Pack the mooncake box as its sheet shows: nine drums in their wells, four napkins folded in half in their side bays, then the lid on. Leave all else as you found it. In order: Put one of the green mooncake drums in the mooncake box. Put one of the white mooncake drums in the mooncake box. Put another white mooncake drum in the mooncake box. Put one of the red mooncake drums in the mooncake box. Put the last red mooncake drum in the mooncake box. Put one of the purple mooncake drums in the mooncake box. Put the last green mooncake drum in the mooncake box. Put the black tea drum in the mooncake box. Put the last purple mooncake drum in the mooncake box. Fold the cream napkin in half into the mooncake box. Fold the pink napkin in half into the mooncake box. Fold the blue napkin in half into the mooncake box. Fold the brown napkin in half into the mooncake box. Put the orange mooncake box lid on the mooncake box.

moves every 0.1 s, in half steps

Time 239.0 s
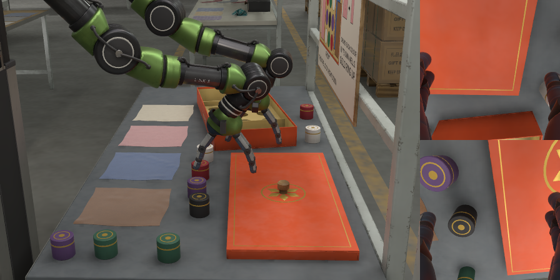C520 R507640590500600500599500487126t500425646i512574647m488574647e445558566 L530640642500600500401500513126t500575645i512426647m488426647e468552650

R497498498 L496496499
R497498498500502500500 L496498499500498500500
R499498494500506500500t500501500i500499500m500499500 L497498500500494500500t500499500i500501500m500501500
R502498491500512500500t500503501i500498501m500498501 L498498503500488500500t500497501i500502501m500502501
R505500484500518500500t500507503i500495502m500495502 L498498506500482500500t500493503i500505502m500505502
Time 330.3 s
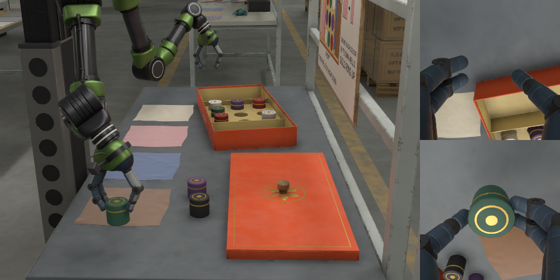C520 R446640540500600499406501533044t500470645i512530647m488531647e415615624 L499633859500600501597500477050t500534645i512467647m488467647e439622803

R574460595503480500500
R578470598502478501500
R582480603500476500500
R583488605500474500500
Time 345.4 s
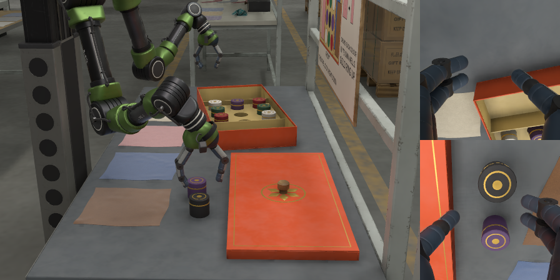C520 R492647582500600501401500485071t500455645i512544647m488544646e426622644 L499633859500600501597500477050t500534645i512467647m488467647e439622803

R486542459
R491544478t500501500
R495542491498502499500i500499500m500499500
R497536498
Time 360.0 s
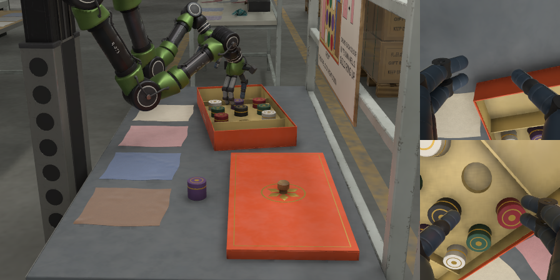C520 R522638740500600500443500418070t500456645i512543647m488543646e443618688 L499633859500600500597500477050t500534645i512467647m488467647e439622803

R467494366499522502500
R467500363499522502500
R467500363499522502500
R467502363499522502500
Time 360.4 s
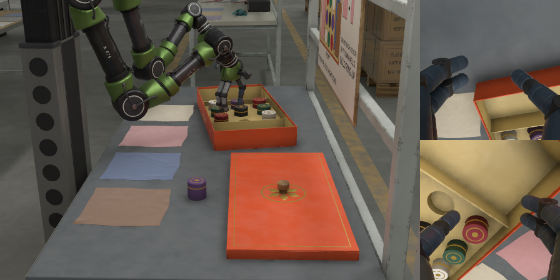C520 R517637718500600501434500425070t500456645i512543647m488543646e434623679 L499633859500600500597500477050t500534645i512467647m488467647e439622803

R468500364500522500500
R468502364497522500500
R468502364497522500500
R468502364497522500500
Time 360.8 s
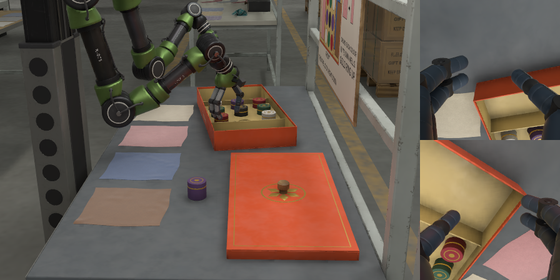C520 R513638696500600501425500434070t500456645i512543647m488543646e426625672 L499633859500600500597500477050t500534645i512467647m488467647e439622803

R468500364500522500500
R468500364500522500500
R468502364500522500500
R467502363497522500500
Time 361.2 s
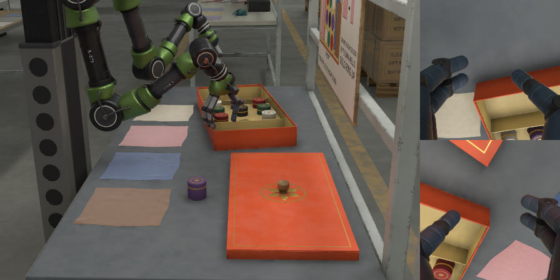C520 R508638675500600501417501444070t500456645i512543647m488543646e419626669 L499633859500600500597500477050t500534645i512467647m488467647e439622803

R467502363497522500500
R467502363497522500500
R465506365499522502500
R464510366499522502500
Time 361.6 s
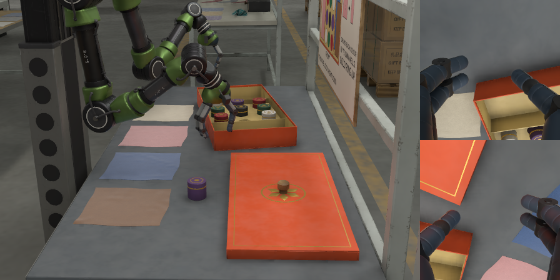C520 R503638653500600501411500454070t500456645i512543647m488543646e416627667 L499633859500600500597500477050t500534645i512467647m488467647e439622803

R463514368499520502500
R460516368499520502500
R457518369498520499500
R457520369498520499500
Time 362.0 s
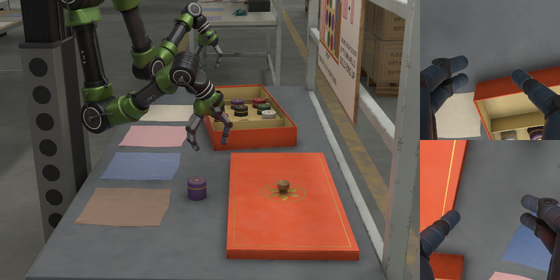C520 R497641632500600501406500465070t500456645i512543647m488543646e416627664 L499633859500600500597500477050t500534645i512467647m488467647e439622803

R458522371498520499500
R460524378499518502500
R463526391499516502500
R470532411499512502500
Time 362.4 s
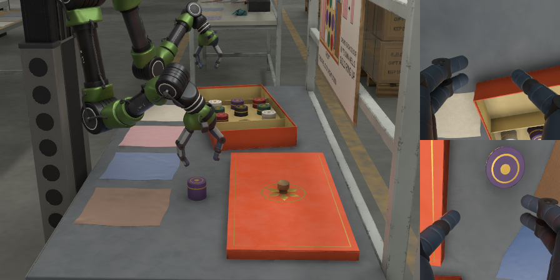C520 R491645612500600501403500475070t500456645i512543647m488543646e417626660 L499633859500600501597500477050t500534645i512467647m488467647e439622803

R477536432497510500500t500500501i500499500m500499500
R484542455
R490544474498504499500t500501500
R494542488t500501500
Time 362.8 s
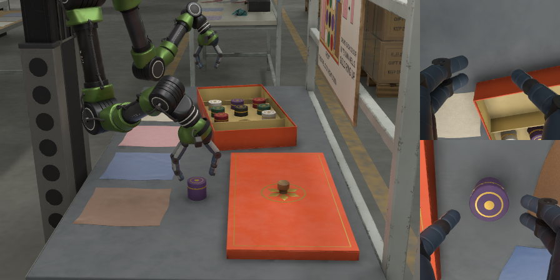C520 R488651603500600501402500479070t500456646i512543647m488543646e417626659 L499633859500600501597500477050t500534645i512467647m488467647e439622803

R496538495
R497528498
R498520499
hold
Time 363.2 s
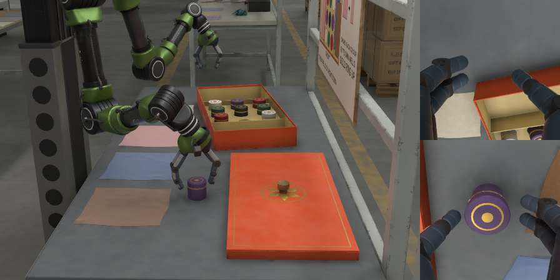C520 R488656602500600500402500479069t500456646i512543647m488543646e416626660 L499633859500600501597500477050t500534645i512467647m488467647e439622803

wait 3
R497500500
hold
R497500500
R499502502
hold
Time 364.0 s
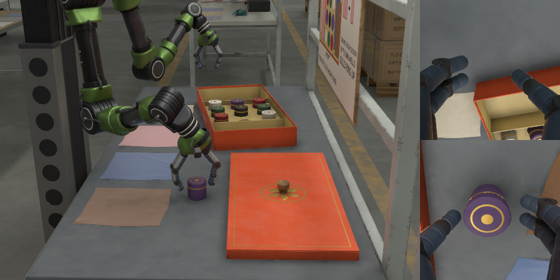C520 R488657603500600500402500479069t500456646i512543647m488543646e415626660 L499633859500600501597500477050t500534645i512467647m488467647e439622803

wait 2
R498498499t500501500
hold
R501496498t500504500i500497500m500496500
Rt500501500i500499500m500499500
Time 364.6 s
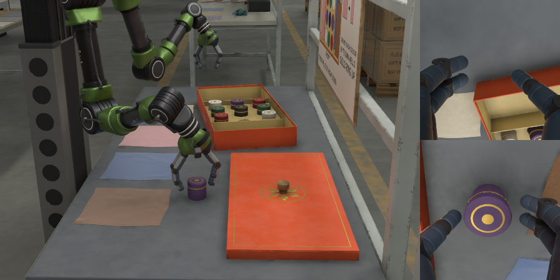C520 R488657603500600500402500479067t500458646i512542647m488542646e415626660 L499633859500600501597500477050t500534645i512467647m488467647e439622803

R503496500t500504500i500497500m500497500
Rt500499500i500499500m500500501
R501498498
Rm500501500
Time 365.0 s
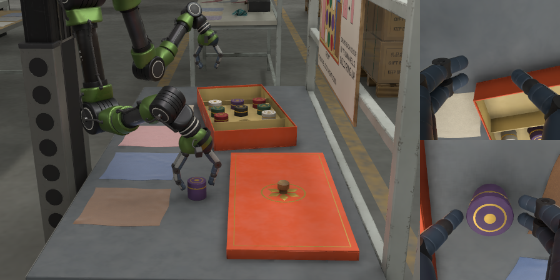C520 R488657603500600500402500479064t500459646i512541647m488541647e416626660 L499633859500600501597500477050t500534645i512467647m488467647e439622803

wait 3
Rt500504500i500496500m500496500
Rt500505500i500495500m500495500
Rt500505500i500495500m500495500
Rt500505500i500495500m500495500
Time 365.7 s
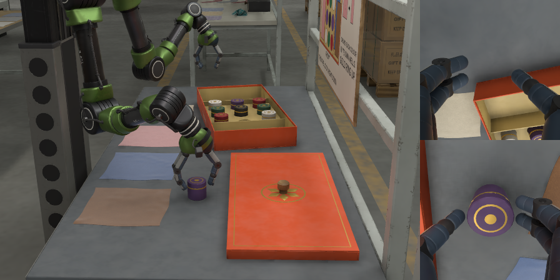C520 R489657602500600500402500479058t500462646i512537647m488537647e416626660 L499633859500600501597500477050t500534645i512467647m488467647e439622803

Rt500505500i500495500m500495500
Rt500505500i500495500m500495500
Rt500505500i500495500m500495500
Rt500505500i500495500m500495500
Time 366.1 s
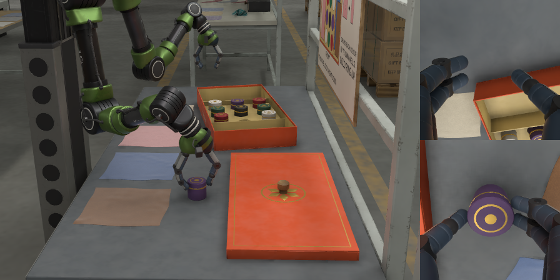C520 R489657602500600500402500479048t500467646i512532647m488532647e416626660 L499633859500600501597500477050t500534645i512467647m488467647e439622803

Rt500499500i500499500m500495500
Rt500503499i500498499m500498499
Rt500509498i500493499m500494499
Rt500516496i500489498m500491498
Rt500517496i500488498m500489498
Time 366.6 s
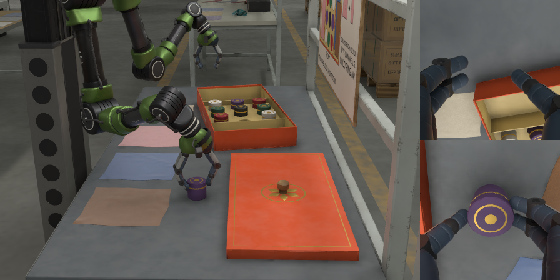C520 R489657602500600500402500479044t500469645i512530647m488531647e416626660 L499633859500600501597500477050t500534645i512467647m488467647e439622803

Ri500488497m500488497
Ri500487497m500487497
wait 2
R497492500
R499484502
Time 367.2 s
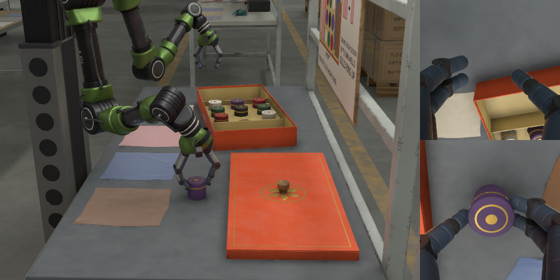C520 R488657603500600500402500479044t500469645i512530647m488531646e416626660 L499633859500600501597500477050t500534645i512467647m488467647e439622803

R499472502
R502460504
R505446514500498500500
R511436529500496500500
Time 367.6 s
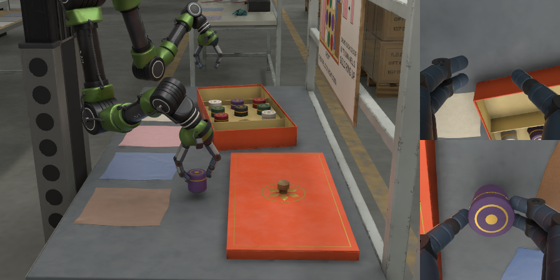C520 R489650604500600500402500479044t500469645i512530647m488531646e417626659 L499633859500600501597500477050t500534645i512467647m488467647e439622803

R519430547500492500500
R526432568500492500500
R532440586502488501500
R537450602502486501500
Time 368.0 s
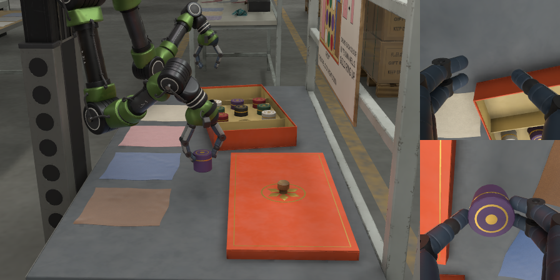C520 R494640615500600500403500474044t500469645i512530647m488531646e419626659 L499633859500600501597500477050t500534645i512467647m488467647e439622803

R539462613502484501500
R538472621500484500500
R539482623501482498500
R539490626501482498500
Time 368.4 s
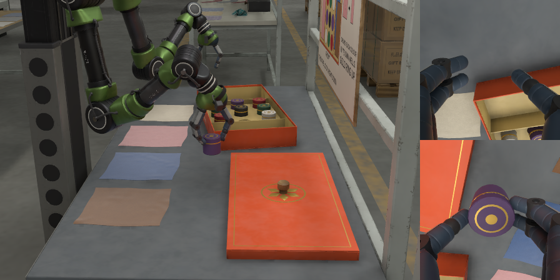C520 R500635634499600499406499465044t500469645i512530647m488531646e420626662 L499633859500600501597500477050t500534645i512467647m488467647e439622803

R538494628501480498500
R538496628503480500500
R538496628503480500500
R538496628503480500500
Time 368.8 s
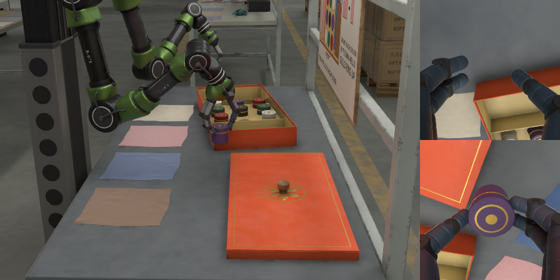C520 R507635655499600500411499455044t500469645i512530647m488531646e421626665 L499633859500600501597500477050t500534645i512467647m488467647e439622803

R538496628501482498500
R537498629501482498500
R537498629501482498500
R538496628501480498500
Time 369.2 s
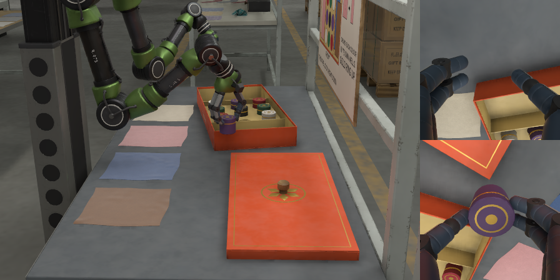C520 R513635676500600500416499446044t500469645i512530647m488531646e425625668 L499633859500600501597500477050t500534645i512467647m488467647e439622803

R537498629503480500500
R535498628503480500500
R534500630501480498500
R532500628501480498500
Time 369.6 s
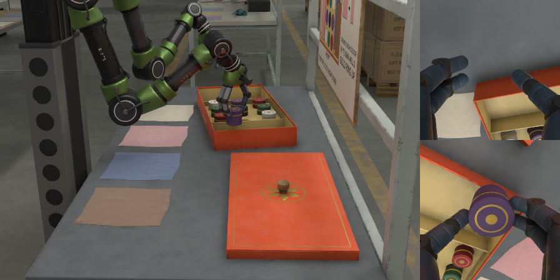C520 R520635697499600500423499437044t500469645i512530647m488531646e432624673 L499633859500600501597500477050t500534645i512467647m488467647e439622803

R531502630501482498500
R530502629502482501500
R528502630503482500500
R530502629501480498500
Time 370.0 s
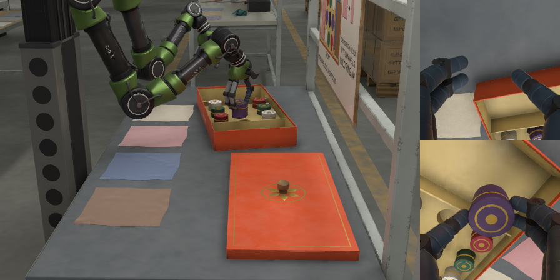C520 R525636718499600500429499429044t500469645i512530647m488531646e440621680 L499633859500600501597500477050t500534645i512467647m488467647e439622803

R528504625501482498500
R526508616501482498500
R522514603501486498500
R518518585501488498500
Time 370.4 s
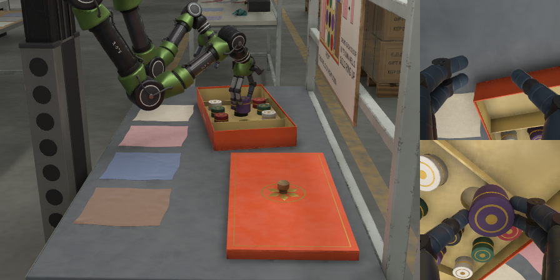C520 R530637736499600499436499423044t500469645i512530647m488531646e447616688 L499633859500600501597500477050t500534645i512467647m488467647e439622803

R511522561
R507522540501494498500
R503520522
R501514511
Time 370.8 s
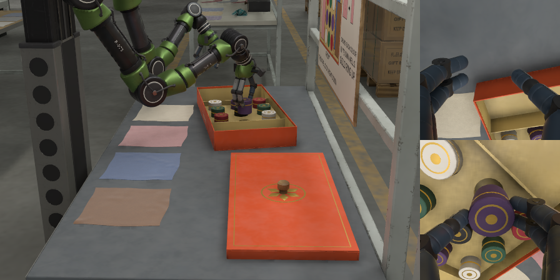C520 R531641743500600500439499421044t500469645i512530647m488531646e449615691 L499633859500600501597500477050t500534645i512467647m488467647e439622803

R499508504
hold
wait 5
R498496496
hold
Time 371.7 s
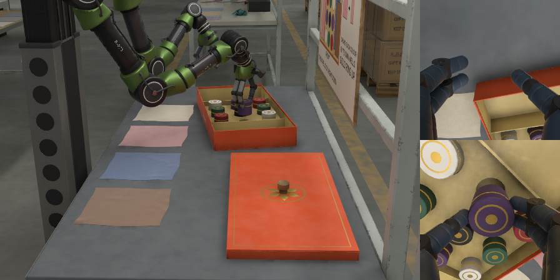C520 R531642744500600500439500421044t500469645i512530647m488531646e448615691 L499633859500600501597500477050t500534645i512467647m488467647e439622803

hold
R498498499
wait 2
R498504499
R498510499
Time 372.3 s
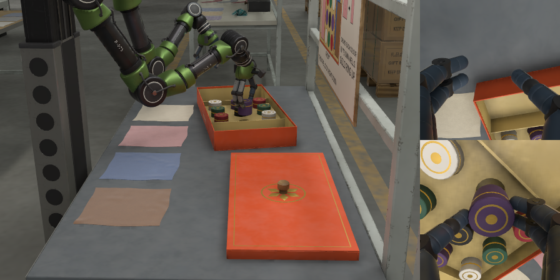C520 R531642744500600500439500421044t500469645i512530647m488531646e448615691 L499633859500600501597500477050t500534645i512467647m488467647e439622803

R498520499502502501500
R498526499
R498526499
R498522499
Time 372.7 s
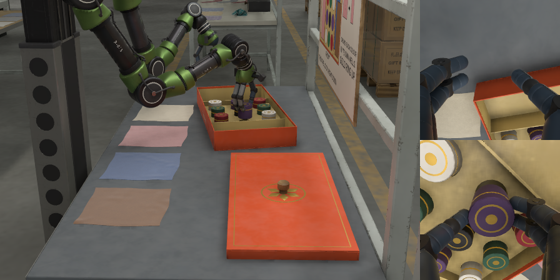C520 R531646744499600500438500421044t500469645i512530647m488531646e448615691 L499633859500600501597500477050t500534645i512467647m488467647e439622803

hold
hold
hold
hold
hold
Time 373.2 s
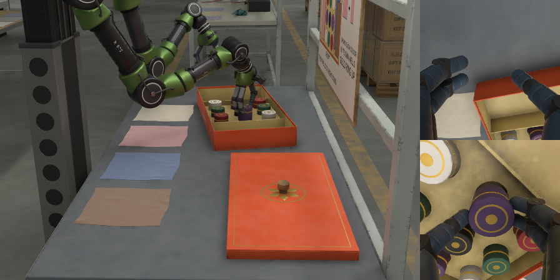C520 R531648744499600500438500421044t500469645i512530647m488531646e447615691 L499633859500600501597500477050t500534645i512467647m488467647e439622803

R498500499
R500504497500500497500
R498506496
R497510498
R497510498
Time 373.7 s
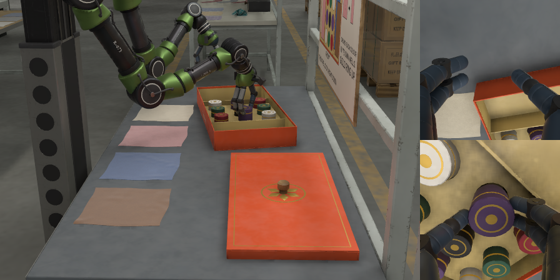C520 R532649744500600500438500421044t500469645i512530647m488531646e447616690 L499633859500600501597500477050t500534645i512467647m488467647e439622803

R498512499
R498512499
R498512499
R498512499
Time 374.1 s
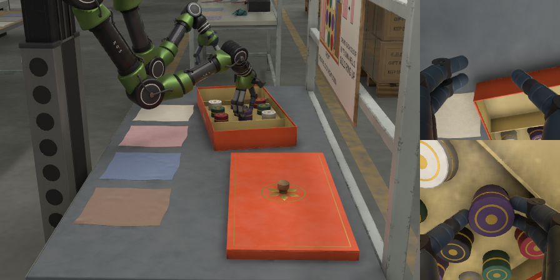C520 R532651744500600500438500421044t500469645i512530647m488531646e446616690 L499633859500600501597500477050t500534645i512467647m488467647e439622803

R498512499
R497512498
R497510498
R498508499
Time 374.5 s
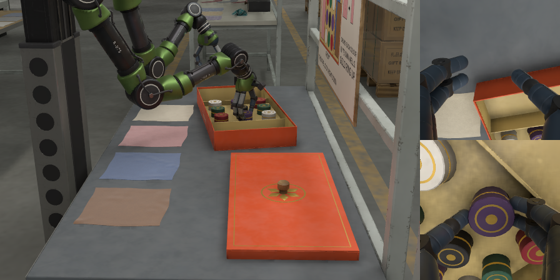C520 R531653744500600500438500421044t500469645i512530647m488531646e446616690 L499633859500600501597500477050t500534645i512467647m488467647e439622803

R498506499
R498504499
hold
hold
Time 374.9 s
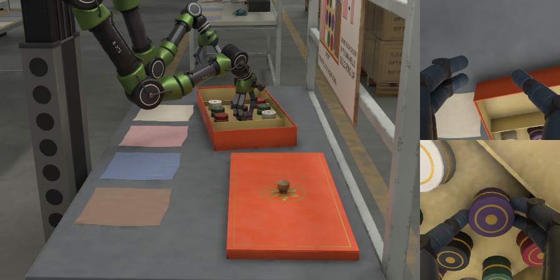C520 R532654744500600500438500421043t500469645i512530646m488530646e446616690 L499633859500600501597500477050t500534645i512467647m488467647e439622803

Rt500511498i500490498m500490498
Rt500504499i500497499m500497499
Rt500499500i500501500m500501500
Rt500498500i500502500m500502500
Rt500497500i500503500m500503500
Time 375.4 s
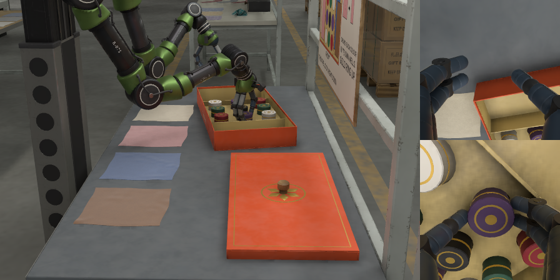C520 R532654744500600500438500421048t500467645i512532646m488532646e446616690 L499633859500600501597500477050t500534645i512467647m488467647e439622803

Rt500496500i500504500m500504500
hold
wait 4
R498496499
R498494499
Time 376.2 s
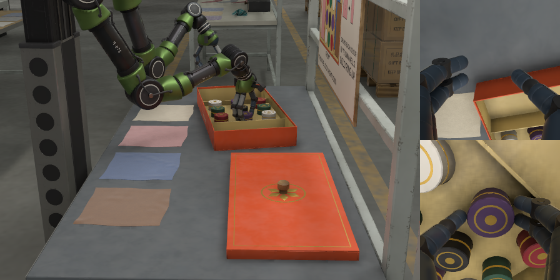C520 R532654744500600500438500421054t500464645i512535646m488535646e446616690 L499633859500600501597500477050t500534645i512467647m488467647e439622803

R498488499e502488501 Le498490496
R497482498e502480501 Le495484494
R497476498e500474500 Le493478490
R497474498e500472500 L497500498e493476490
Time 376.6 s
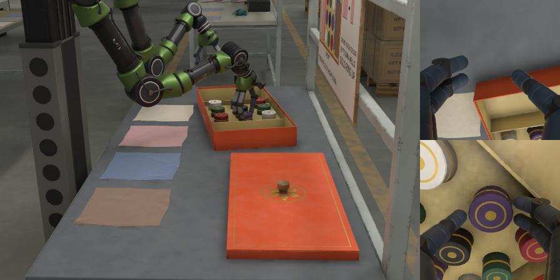C520 R532652744500600500438500421054t500464645i512535646m488535646e446614690 L499633859500600500597500477050t500534645i512467647m488467647e438620802

R498468499e502468501 Le491472488
R498462499e502462501 Le490468487
R498458499e502458501 L498500499e491464485
R498454499e502454501 Le489460484
